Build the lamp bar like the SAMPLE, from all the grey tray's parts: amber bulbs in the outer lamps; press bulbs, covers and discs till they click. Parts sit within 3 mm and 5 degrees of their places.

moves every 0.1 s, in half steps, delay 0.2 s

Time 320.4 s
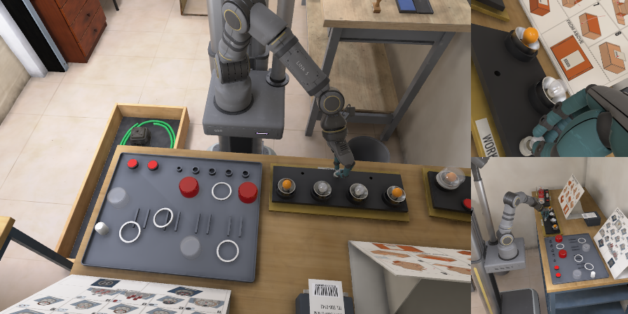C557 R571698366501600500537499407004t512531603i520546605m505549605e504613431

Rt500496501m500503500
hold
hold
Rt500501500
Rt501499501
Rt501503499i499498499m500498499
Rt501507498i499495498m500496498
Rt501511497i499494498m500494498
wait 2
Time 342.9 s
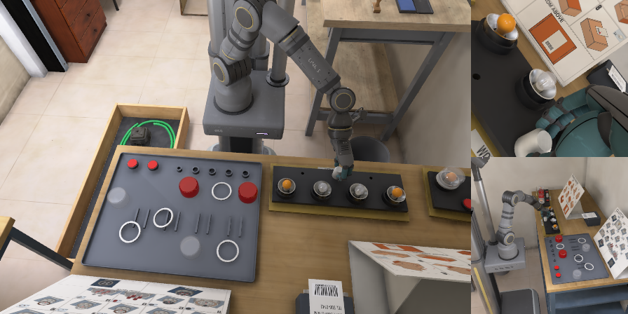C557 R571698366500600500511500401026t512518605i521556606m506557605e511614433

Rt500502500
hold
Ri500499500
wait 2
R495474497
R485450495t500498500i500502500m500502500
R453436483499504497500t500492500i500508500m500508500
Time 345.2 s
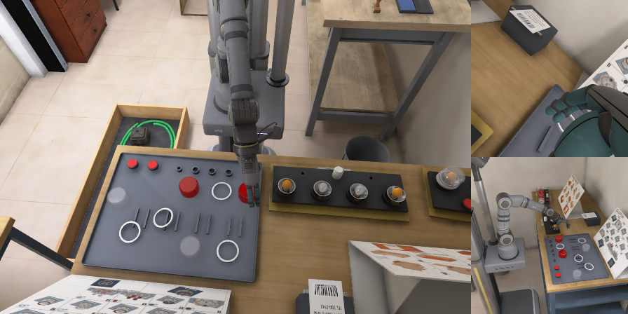C557 R507688346512599500494501400072t512496605i520581606m506581605e495609444

R349500474501510494500
R348500476501510494500
R350500477499510493500
R347500478498512495500
R350504477498512495500
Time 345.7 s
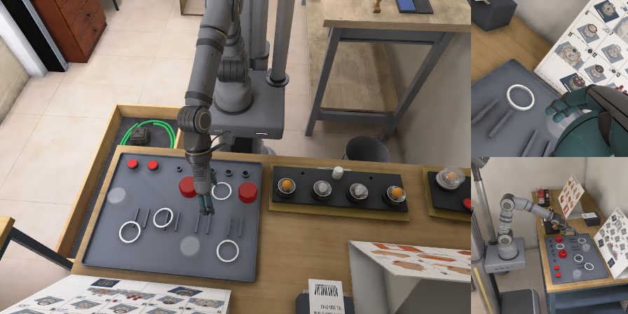C557 R478688341516599499487502401072t512496605i520581606m506581605e491611437

R353514479498512495500
R374544482501510494500
R403574486
R440590492
R469584497498502499500
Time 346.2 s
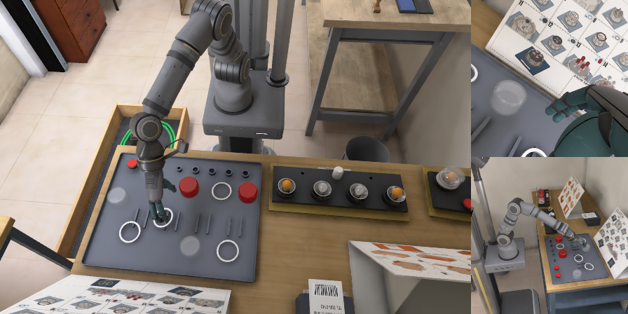C557 R450689337520598497479502402072t512496605i520581606m506581605e483616426

R489560499
hold
hold
hold
hold
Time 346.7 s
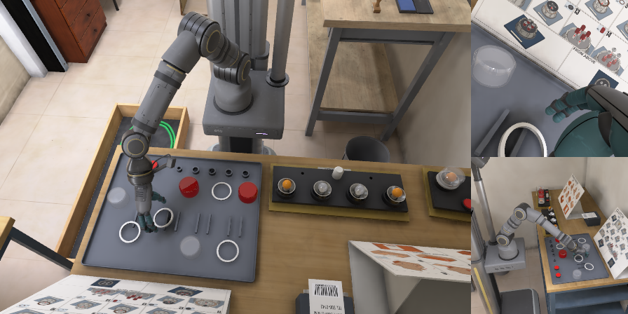C557 R443703336522598497478502403072t512497605i520581606m506581605e476621419

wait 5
R503508499
R504518500
R507526499
R506528501
R504522500
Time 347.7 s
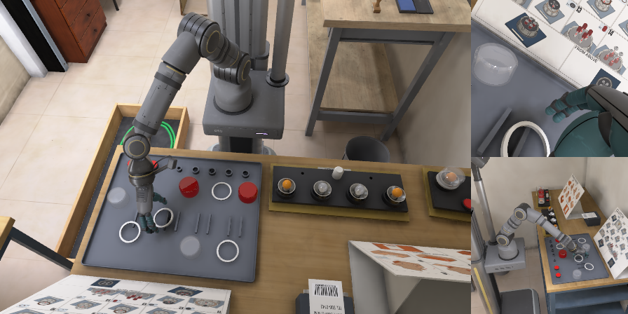C557 R443705335522598497478502403072t512497605i520581606m506581605e476621419

hold
hold
Rt500501500i500499500m500498500
Rt500503500i500496500m500495500
hold
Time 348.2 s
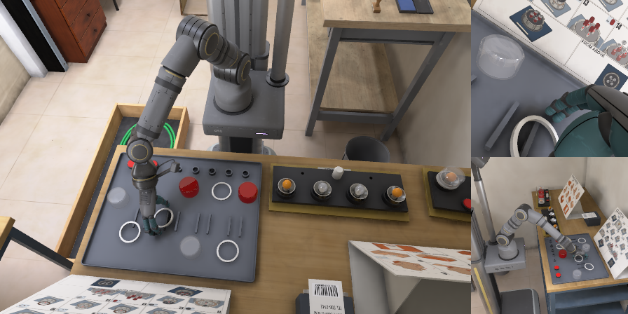C557 R444708335522598497478502403072t512497605i520581606m506581605e475622418

Rt500503500i500497500m500495500
Rt500503500i500497500m500495500
Ri500497500m500495500
Rt500503500i500497500m500495500
Ri500497500m500495500
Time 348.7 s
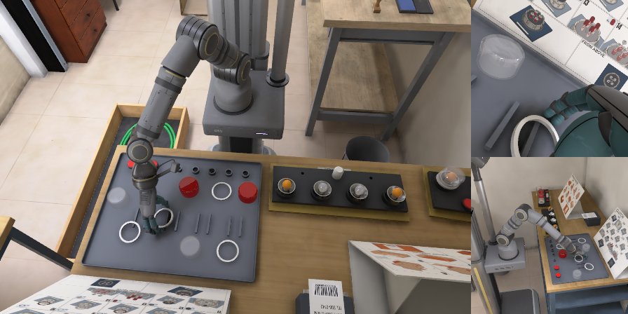C557 R444709335522598497478502403063t513501605i520577606m506575605e475622418

Rt500502500i500497500m500495500
Rt500498500i500496500m499500500
Rm500501500
Ri500496500
Rt500501500i500501500m500498500
Rt500506500i500499500m500496499
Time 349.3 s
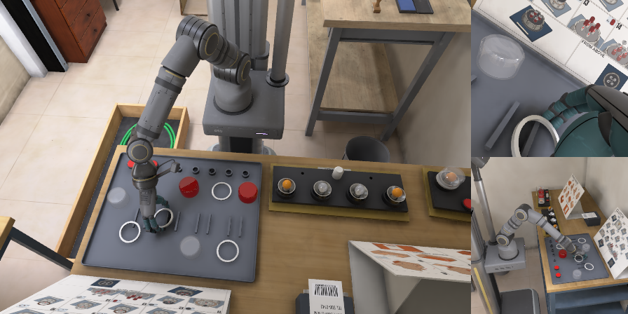C557 R444709335522598497478502403058t513500605i520571606m505571606e475622418

Rt500510501i500497500m500494499
Rt500510501i500496500
Rt500510500i500495499m500494499
Rt500509500
hold
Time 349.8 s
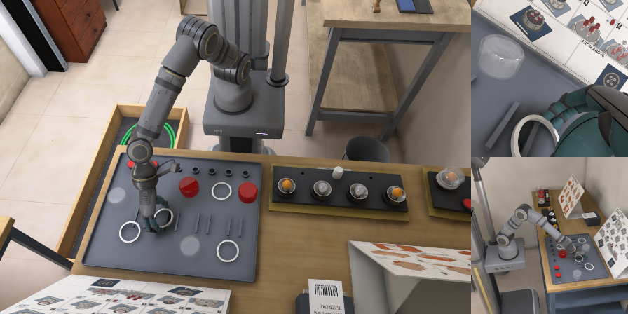C557 R444709335522598497478502403055t513503605i520571606m505570605e475622418

Ri500496500
hold
hold
R500474500
R502444501
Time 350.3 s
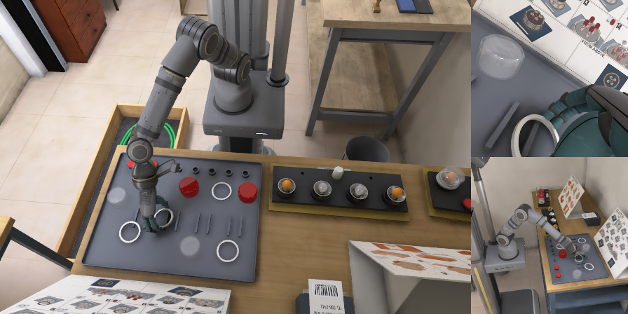C557 R444709335522598497478502403054t513503605i520570605m505569605e475622418

R513406501
R528384506501498503500
R563396511500496504500
R598420521501492507500
R629454526500490509500
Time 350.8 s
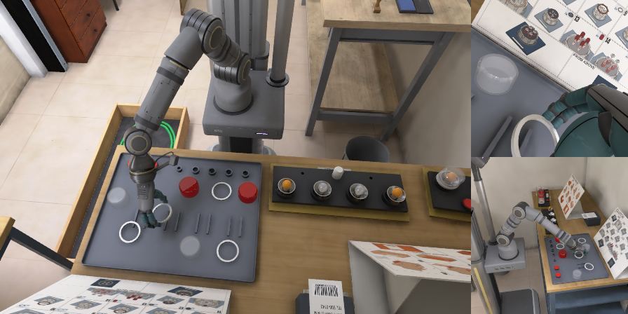C557 R445698336521598497478501402054t513503605i520570605m505569605e479619421

R644478531502488510500
R650492532502488510500
R653498531502486510500
R653498531499486511500
R653498531499486511500
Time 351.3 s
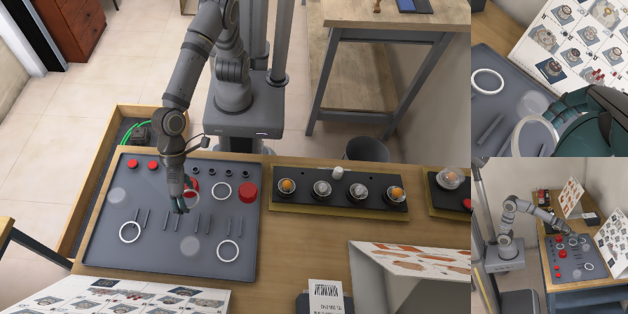C557 R468688340516599498484501401054t513503605i520570605m506569605e489612434

R651498530499488511500
R653500531502488510500
R653500531502488510500
R653500531500488509500
R649500531499488511500
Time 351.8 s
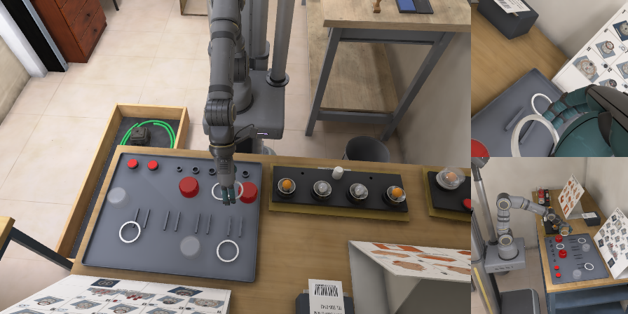C557 R497688346508600499492500400054t513503605i520570605m506569605e494609444

R645502529499488511500
R623508526
R596516520500494504500
R559514512499496502500
R531510505
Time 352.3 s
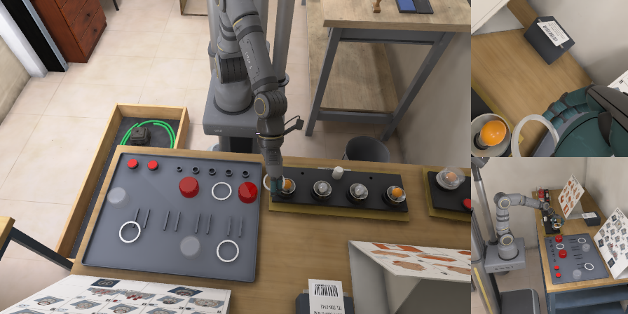C557 R525688352501600500500500400054t513503605i520570605m506569605e497609446

R511504501500498500500
hold
R498500499
hold
R496500498
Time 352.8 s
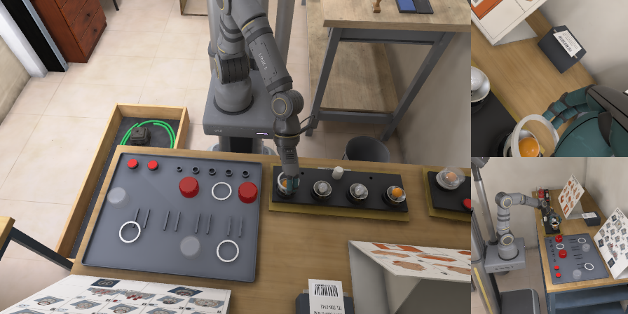C557 R533690354500600500502500400054t513503605i520570605m506569605e498609444

R496510500496502500500
R497522503489500499500
R496530505487500500500
R497530505485500500500
R498526504489500499500
R499522502
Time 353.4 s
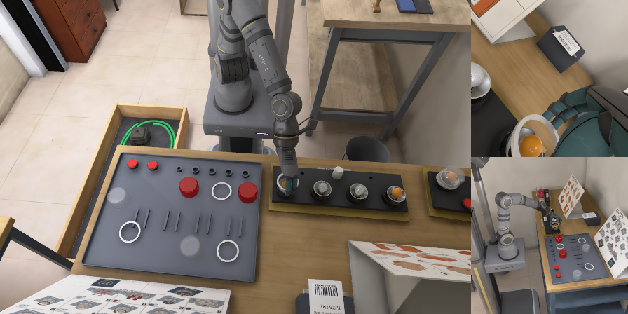C557 R532692354500600496502496400054t513503605i520570605m506569605e498609444

R499516497
R498510495
R498510495504500500500
R499512497509500500500
R499514497513500501500
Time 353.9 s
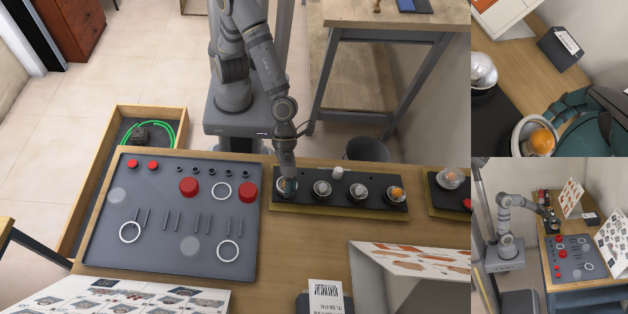C557 R532697354500600491502491400054t513503605i520570605m506569605e499610443

R499514497515500500500
R499510497
hold
hold
hold
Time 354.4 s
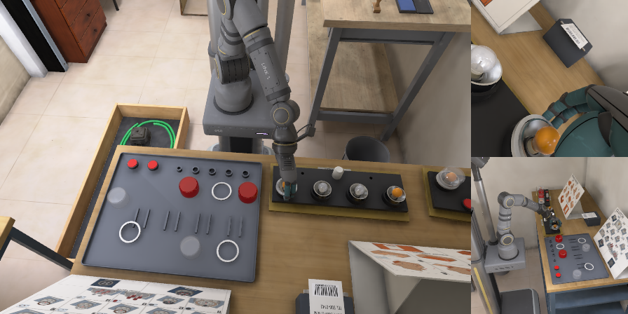C557 R532699354500600499502499400054t513503605i520570605m506569605e499610440

hold
Rt500504500i499498500m500497500
Rt501500500i500499500m500499500
Rt500499500i500501500m500501500
Rt500499500i500502500m500502500
Rt500498500i500503500m500503500
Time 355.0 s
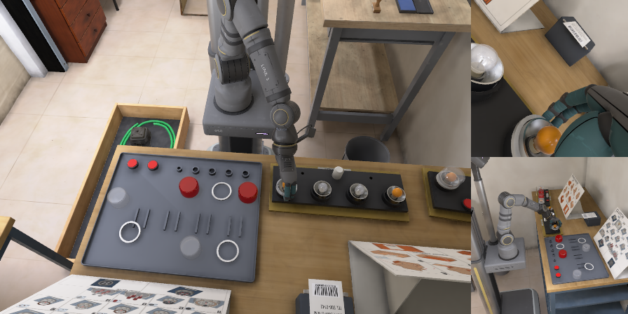C557 R533699354500600500502500400055t513502605i520570605m506570605e499610439

Ri500503500m500503500
Ri500504500m500504500
Ri500506500m500506500
Rt500501500
Rt500502500
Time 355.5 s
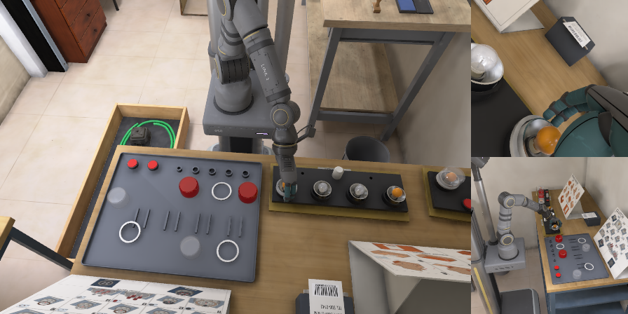C557 R533699354500600500502500400062t513499605i520574605m506573605e499610439

hold
hold
R494472499
R485446495502500501500t500501500i500497500m500497500
R451430486503502499500t500503500i500495500m500495500
R413432478504506500500i500495500
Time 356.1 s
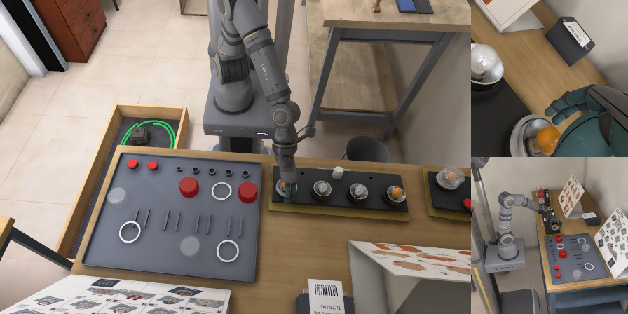C557 R532699354500600500502500400065t513501605i520578605m506578605e499610439

R380454469504508500500t499503500i500495500m500495500
R359472461504510500500t499503500i500496500m500496500
R349488459504510500500t500503500
R345496459504510500500t500503500
R345498459504510500500t500500499
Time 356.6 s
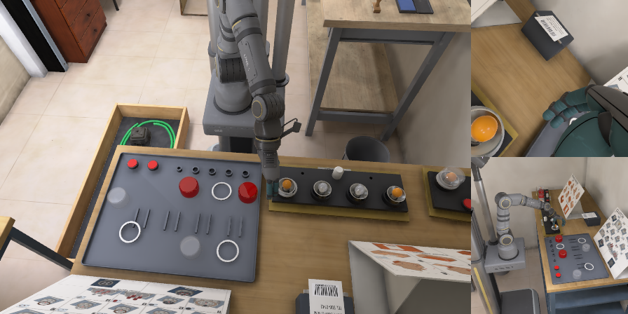C557 R517688350500600502498502400055t513504605i520571605m506571605e496609445

R345500459506510501500t500504500i500497500m500497500
R343500458506510501500t500501500i500499500m499500500
R343500458506510501500t500502500m500501500
R345500459504510500500i500501500m500501500
R345500459504510500500
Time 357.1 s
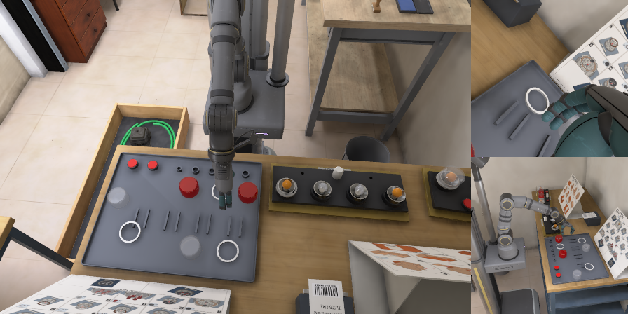C557 R488687342501600506491506401048t513508605i520569605m505569605e493610438

R345500459504510500500
R344502461504510500500
R344500461504510500500
R345502459504510500500
R345504459504510500500
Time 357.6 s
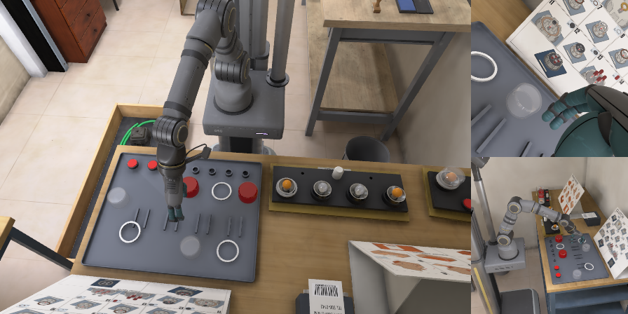C557 R459687334502600509485509402048t513509604i520570605m505570605e485615426

R351514460504510500500
R372544467
R400576474502506501500
R437592484
R467588491
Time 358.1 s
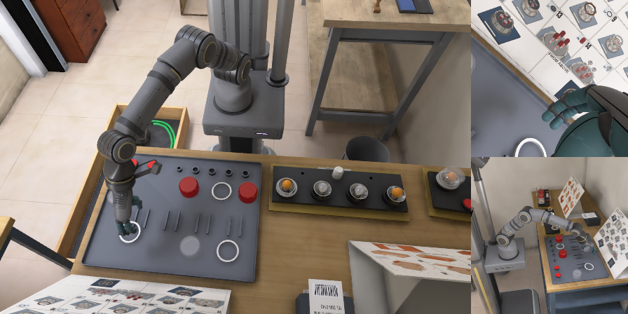C557 R430689327503599513479513403048t513509604i520570605m505570605e472627413

R486560498
R496534498
hold
hold
hold
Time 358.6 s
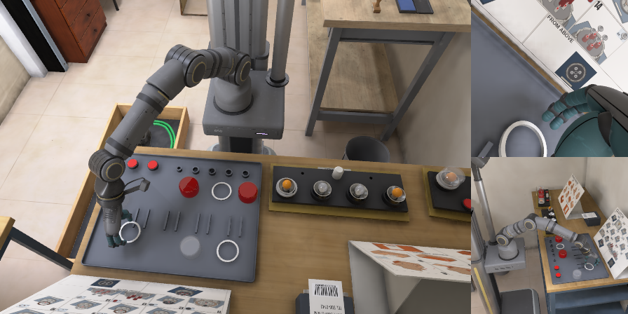C557 R422704325503599513477513404048t513509604i520570605m505570605e466636408

hold
R501506503
R501512503500502500500
R503520503
R501520503
R501516503
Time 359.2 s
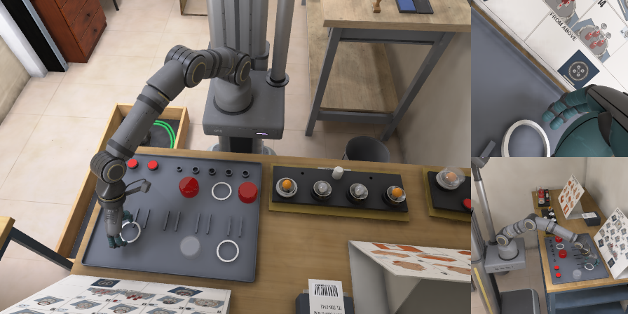C557 R422705325503599513477513404048t513509604i520570605m505570605e466636408

hold
hold
hold
R500502500t500501500i500499500m500499500
Rt500505500i500495500m500495500
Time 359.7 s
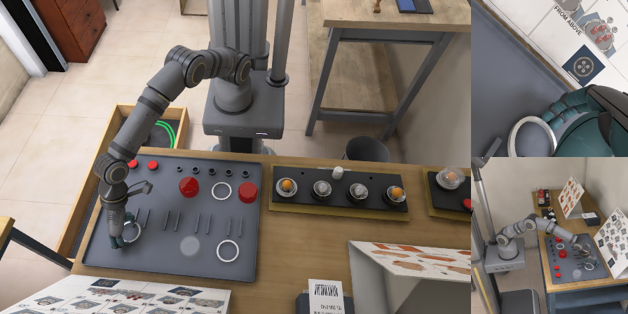C557 R422708325503599513476513404048t513509604i520570605m505570605e466636408

hold
Rt500505500i500495500m500498500
Rt500501500i500495500m500501500
Ri500495500
Ri500499500m500499500
Rt500509499i500496499m500495499
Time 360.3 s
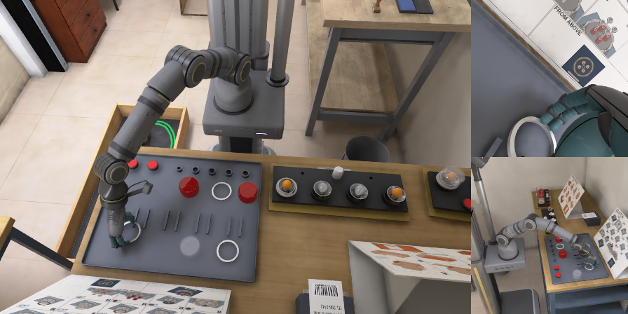C557 R422708325503599513476513404044t513510604i520565605m505568605e466636408

Rt501517498i499493499m500491498
Rt501521497i499491499m500490498
hold
Ri499491498
hold
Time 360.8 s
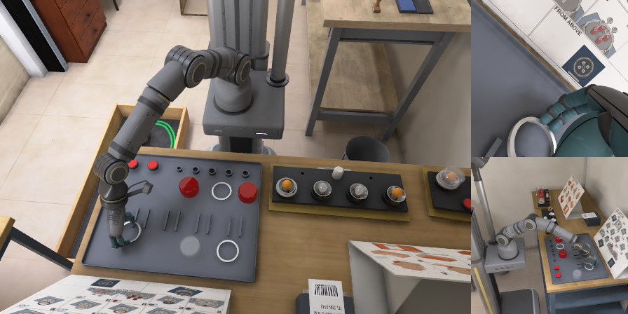C557 R422708325503599513476513404043t512510605i520564605m505567605e466636408

hold
R500476500
R502446501
R510406502500498500500
R524384505
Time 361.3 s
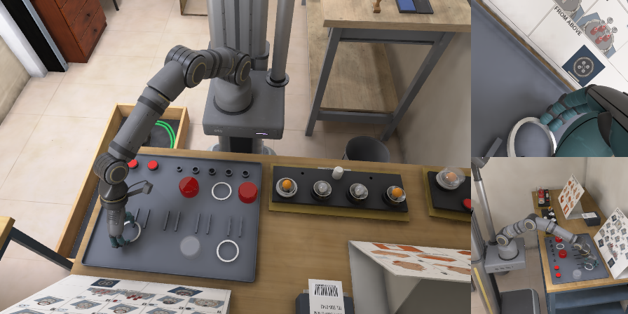C557 R422707325503599513476513404040t512512605i520560604m506569606e466636408

R559392512498494499500
R595416519497490501500
R627450526496488500500
R645476529496486500500
R651492530496486498500
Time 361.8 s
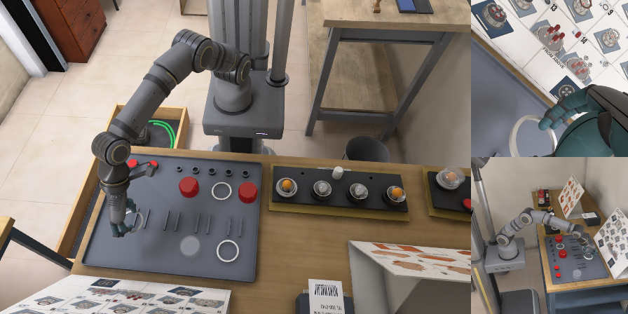C557 R431688327502599512479512403037t512514605i519556603m506571606e472628412

R653498531496486498500
R654498529496486498500
R651500530496486500500
R651500530496486500500
R651500530496484500500
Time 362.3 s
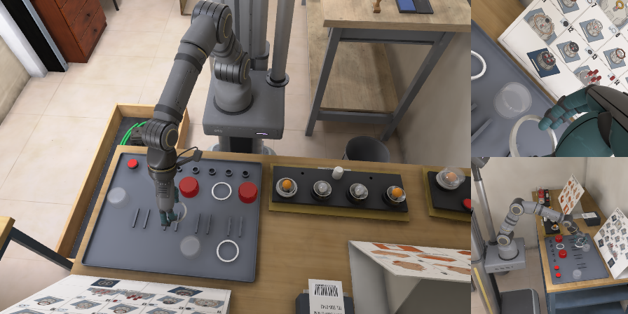C557 R460686333501600509488509401037t512514605i519556603m506571606e484616424

R652500528496484498500
R651500530496484498500
R651500530496486498500
R651500530496486500500
R651498530496486500500
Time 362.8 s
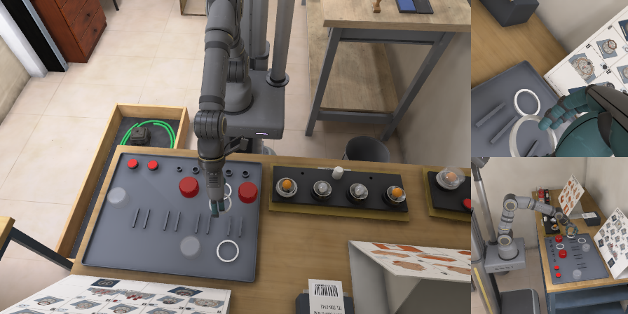C557 R489687338501600506498506400037t512514605i519556603m506571606e492611434

R652498528496486500500
R651498530496486498500
R652500528496486498500
R651500530496486498500
R651500530496484498500
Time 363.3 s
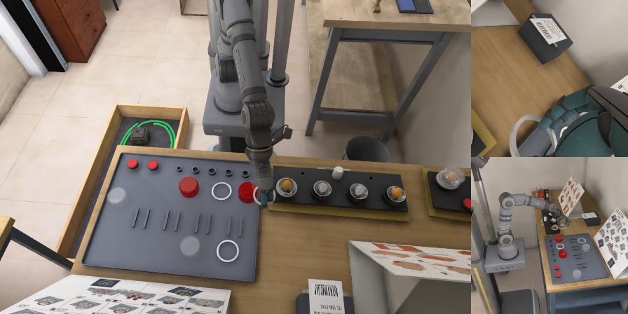C557 R518686344500600503507503400037t512514605i519556603m506571606e496610439

R651500530496484500500
R645502529496486500500
R625508525496488500500
R597512518496492498500
R560510512
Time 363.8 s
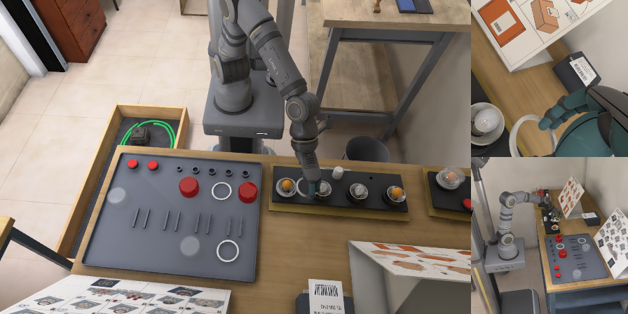C557 R547687349500600500517500401037t512514605i519556603m506571606e501611437

R531506505
R511502501499498497500
hold
R498500499
R496500500500500500500
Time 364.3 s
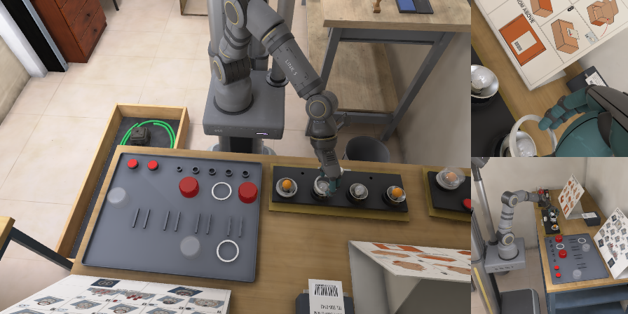C557 R558688351500600499520499402037t512514605i519556603m506571606e505612434

hold
R497508503t501514497i500501501m499488497
R497516503t501513498i500502501
R496524505t501512498
R495524506t501511498m500489497
R496518505t501510498i500501500
